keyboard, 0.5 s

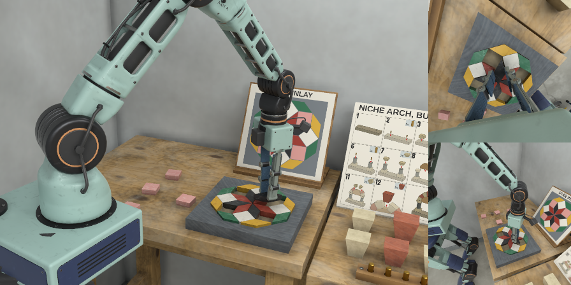R 151 573 1121, 0 100 0, 39 0 -92, 28. Base. Camera 652, 1 37 93, 100 -2 0

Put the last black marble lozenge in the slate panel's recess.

> f2 s1 x4
